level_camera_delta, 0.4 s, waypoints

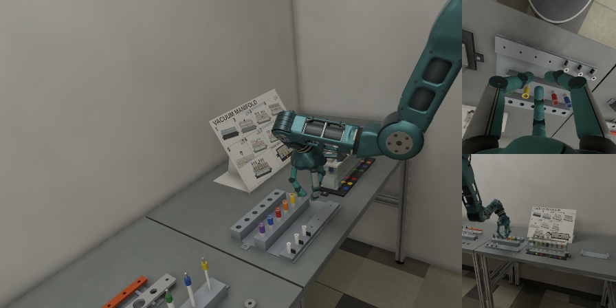R 152 559 888, 1 100 0, -79 0 -62, 22, tips 0 -19 152, 17 10 153, -17 10 152. Base. Camera 674, -6 41 91, 99 15 0

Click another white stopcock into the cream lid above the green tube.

R467544440500486500501t500500500i500500500m499500500 B500500500
